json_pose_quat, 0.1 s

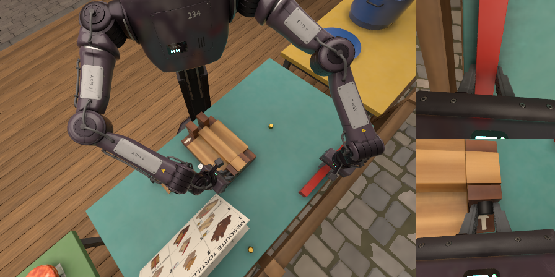R 494 36 77, -14 60 -79, 85 48 21, 25. L 558 462 16, 0 0 -100, -87 -49 0, 30. Base. Camera 663 -23 880, -40 2 -91, 23 97 -8
{"right": {"position": [0.494, 0.036, 0.077], "rotation": [0.218, -0.450, -0.831, -0.242], "gripper": 0.025}, "left": {"position": [0.558, 0.462, 0.016], "rotation": [0.001, 0.863, -0.505, -0.001], "gripper": 0.030}, "base": [0.000, 0.000, 0.000]}

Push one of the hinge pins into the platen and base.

{"right": {"position": [0.493, 0.039, 0.077], "rotation": [0.220, -0.450, -0.831, -0.244], "gripper": 0.000}, "left": {"position": [0.557, 0.462, 0.016], "gripper": 0.000}, "base": [0.000, 0.000, 0.001]}
